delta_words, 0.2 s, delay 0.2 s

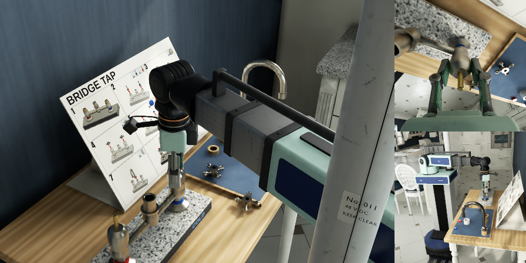R -44 604 742, 0 100 0, 9 0 100, 39. Camera 724, 0 55 83, 100 0 0

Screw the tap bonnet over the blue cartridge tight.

R left 1 tipaway 1 cw 31 close 10
